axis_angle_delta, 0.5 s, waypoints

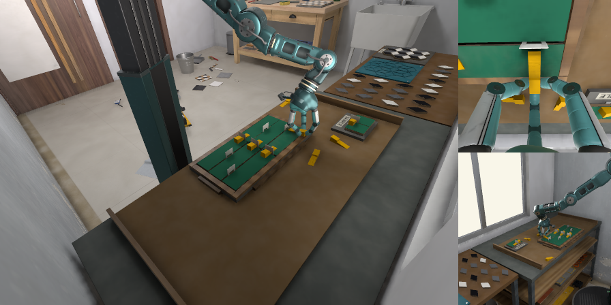R 552 -93 59, 13 -7 -99, 85 53 7, 17, tips 0 -17 153, 15 9 153, -13 8 152. Base. Camera 521 -842 563, -26 72 -64, 96 28 -7

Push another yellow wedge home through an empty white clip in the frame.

position: -0.7 0.3 -0.1; gripper: 0.3; thumb: 0.1 1.2 -0.6; index: -1.3 -1.2 -0.8; middle: 1.1 -0.6 -0.6
base: 0.0 0.0 0.0
